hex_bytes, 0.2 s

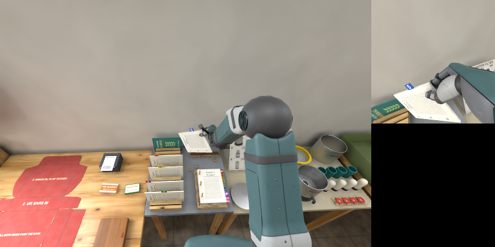R 92 683 618, -56 75 36, 61 7 79, 1, tips 15 39 124, 22 54 125, 4 54 125. Base. Camera 1028, 0 70 72, 100 0 0

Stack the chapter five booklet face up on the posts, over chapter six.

7537707137A59CA9A3FFF800800800800800800800800800800800800
